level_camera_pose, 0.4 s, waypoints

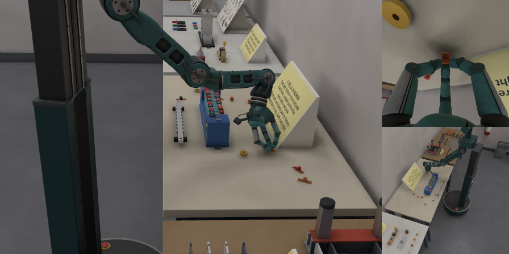R 309 822 1541, 39 90 -17, 77 -22 59, 6, tips 0 -14 152, 13 8 152, -3 2 150. Base. Camera 856, 1 44 90, 100 -3 0
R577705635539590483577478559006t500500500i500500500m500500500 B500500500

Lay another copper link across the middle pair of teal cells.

R573697641537592511548471583000t500508496i488493494m507496495
